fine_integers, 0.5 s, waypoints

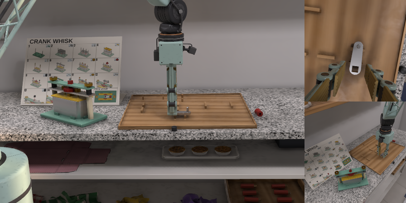R 53 -713 50, 0 0 -100, -77 64 0, 48. Base. Camera -1131 209 492, 79 -55 -27, -58 -81 -3
5349,-71281,4960,-13316,28405,0,4767,0,0,0

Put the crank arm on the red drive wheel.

5348,-71296,4574,-13321,28415,-25,766,10,-2,0
